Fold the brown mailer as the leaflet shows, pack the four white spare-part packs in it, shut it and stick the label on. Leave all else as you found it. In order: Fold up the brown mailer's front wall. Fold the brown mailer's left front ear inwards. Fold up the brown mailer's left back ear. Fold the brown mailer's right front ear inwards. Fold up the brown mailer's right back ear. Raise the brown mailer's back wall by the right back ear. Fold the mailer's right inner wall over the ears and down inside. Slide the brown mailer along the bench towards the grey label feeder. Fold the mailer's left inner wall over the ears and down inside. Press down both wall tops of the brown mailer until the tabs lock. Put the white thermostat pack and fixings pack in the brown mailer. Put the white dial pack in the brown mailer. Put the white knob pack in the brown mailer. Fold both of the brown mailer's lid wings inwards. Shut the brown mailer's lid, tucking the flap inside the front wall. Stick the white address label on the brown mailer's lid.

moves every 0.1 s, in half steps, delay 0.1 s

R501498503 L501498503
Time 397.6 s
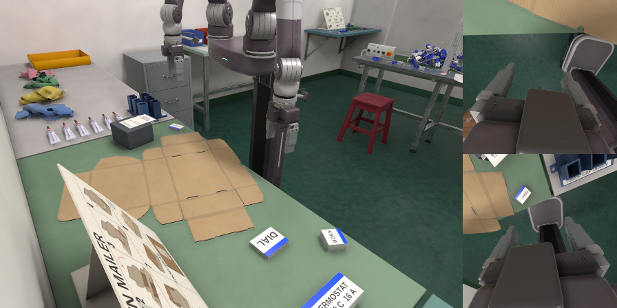C531 R442583548501600500456500590094e462470585 L538608453500600500456500590094e534488485

R501504503 L501504503
R501518503e501520498 L501518503e501520498
R499534502e500536500 L499532502e500536500
R499538502e502542501 L499536502e501540503
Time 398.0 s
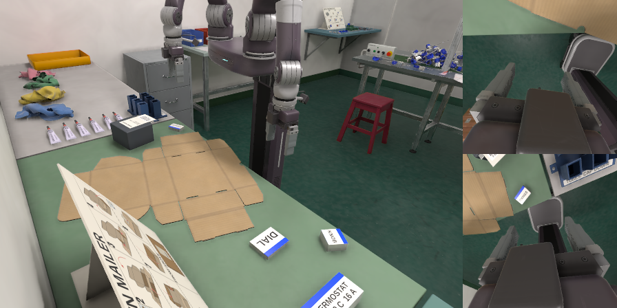C531 R442587548501600500456500590094e461474584 L538612453500600500456500590094e534492485

R501530503e502532501 L500528500e501532503
R501516503e502518501 L501514503
L501502503
hold
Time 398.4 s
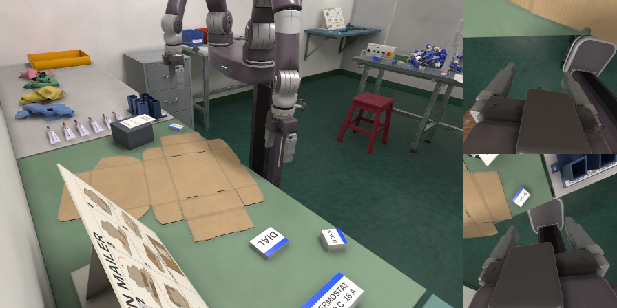C531 R442591548501600500456500590094e462479585 L538616453500600500456500590094e533496485

hold
hold
B500501500
B499507499
B497515499
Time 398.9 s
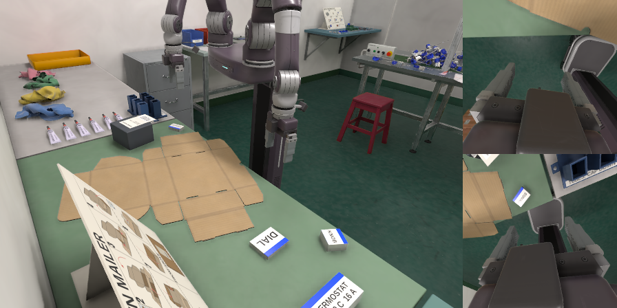C531 R442591548501600500456500590094e462479584 L538616453500600500456500590094e534497484

B495525498
B494534497
B493542496
R504498498 B492548496
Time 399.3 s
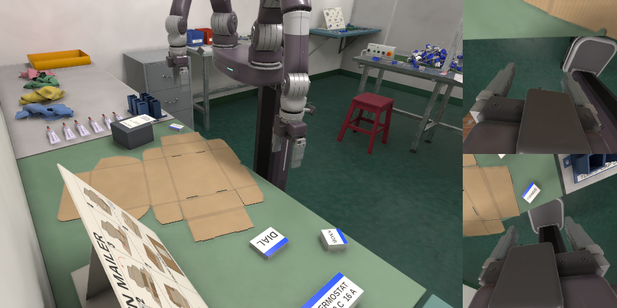C531 R451591537501600500456500590094e470479573 L545616441500600500457500590094e541497473

B491553495
B490558495
B489562494
B489565494
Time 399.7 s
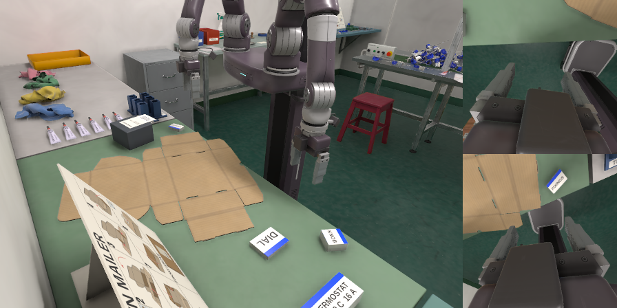C531 R464591518501600500458500591094e485479553 L558616421500600500459500591094e554497452

B489566494
B489565495
B489562495
B489559495
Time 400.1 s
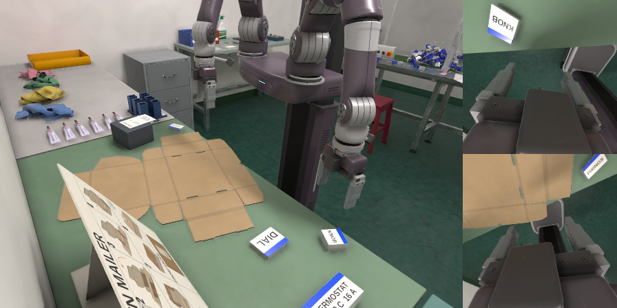C531 R480591495501600500459500591094e500479531 L571616397500600500460500592094e568497429

B490554495
B492548495
B493542496
B494535497
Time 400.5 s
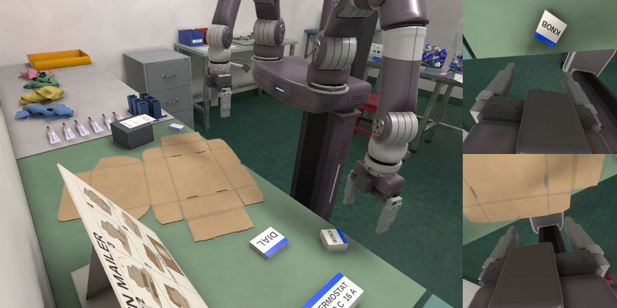C531 R491591478501600500461500592094e512478514 L582616379500600500461500592094e579496411

B495526498
B497517498
B499508499
hold
